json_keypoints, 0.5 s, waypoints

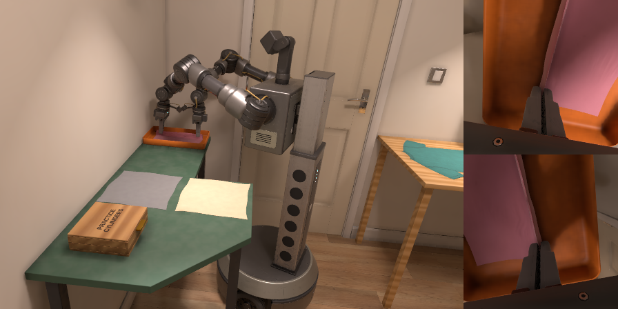R 474 7 34, 0 0 -100, 37 -93 0, 2. L 661 82 34, 10 4 -99, -38 93 0, 2. Base. Camera -378 1415 642, 38 -83 -40, -89 -44 7
{"right": {"points": [473.8, 6.3, 154.5, 469.6, 17.0, 34.5, 478.0, -3.9, 34.4]}, "left": {"points": [649.1, 77.2, 153.7, 656.6, 92.4, 34.4, 665.0, 71.7, 34.4]}, "base": [0.0, 0.0, 0.000]}

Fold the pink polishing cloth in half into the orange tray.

{"right": {"points": [478.4, -6.8, 143.5, 474.4, 3.7, 23.5, 482.5, -16.8, 23.5]}, "left": {"points": [654.0, 64.1, 141.9, 662.1, 78.6, 22.6, 670.1, 59.0, 22.6]}}
